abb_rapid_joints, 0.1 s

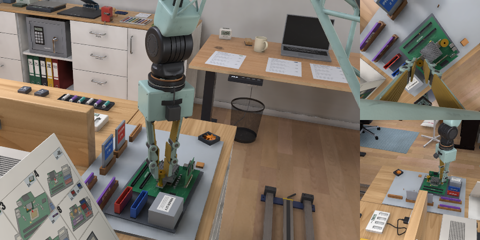R joints 44 39 120 0 21 -171, 507 -452 99, 0 0 -100, -80 -60 0, 24. Torso joints 156. Base. Camera 290 388 682, 18 -87 -45, -97 -24 7
MoveAbsJ [43.6,39.1,119.6,0.5,21.3,-171.2], vmax, fine, tool0;
g_MoveTo 24.0;
Set_torso [155.8];
Set_base [0.0,0.0,0.0];

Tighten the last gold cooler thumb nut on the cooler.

MoveAbsJ [43.5,39.2,119.6,0.2,21.2,-170.9], vmax, fine, tool0;
g_MoveTo 0.0;
